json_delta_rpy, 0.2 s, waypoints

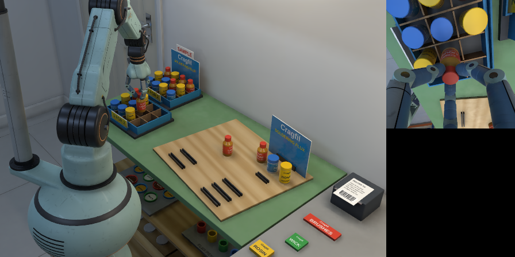R 534 188 132, 1 0 -100, 43 -90 1, 19, tips 0 -17 146, 15 8 146, -16 8 146. Base. Camera -823 -794 1064, 73 40 -55, 48 -88 0

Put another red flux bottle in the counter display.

{"arm": {"position": {"x": -0.5, "y": 1.4, "z": -44.3}, "rotation": {"roll": 0.0, "pitch": 0.3, "yaw": -0.4}, "grip": 0.03, "thumb": {"thumb_x": 0.0, "thumb_y": 7.0, "thumb_z": -3.0}, "index": {"index_x": -8.0, "index_y": -5.0, "index_z": -3.0}, "middle": {"middle_x": 9.0, "middle_y": -7.0, "middle_z": -5.0}}, "base": {"forward": 0.8, "left": 0.6, "turn_left": 0.0}}
